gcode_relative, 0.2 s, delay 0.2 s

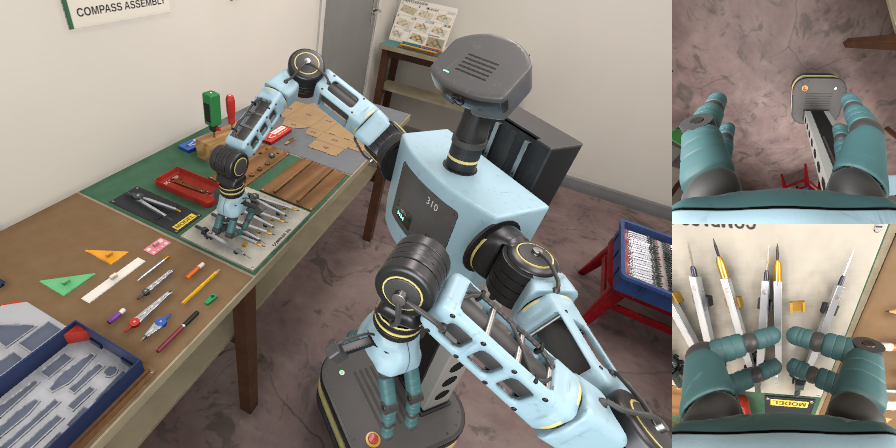R 447 -300 23, -4 -3 -100, 72 69 -5, 4, tips 19 -10 109, 19 10 109, -19 10 109, -19 -10 109. L 369 290 208, 1 0 -100, 0 -100 0, 112, tips 19 66 131, 19 -66 131, -19 -66 131, -19 66 131. Base. Camera 597 520 731, -37 -69 -62, -91 39 11

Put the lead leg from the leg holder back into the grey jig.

T1 G91 G1 X1.9 Y-5.7 Z-3.6 A-0.6 B0.4 C-0.2 S4.0
